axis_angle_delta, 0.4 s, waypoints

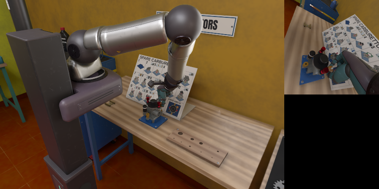R 418 -87 111, 1 1 -100, 58 82 1, 7, tips 15 31 124, 16 61 125, 7 45 63, -10 43 56, -22 42 51. Base. Camera -316 -592 657, 66 58 -48, 65 -76 -2

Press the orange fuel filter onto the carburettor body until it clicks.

position: 0.0 0.0 -0.6; gripper: 0.0; thumb: 0.4 3.4 -1.5; index: 0.6 -3.3 -1.7; middle: 0.0 0.0 0.0; ring: 0.0 0.0 0.0; little: 0.0 -0.1 0.1
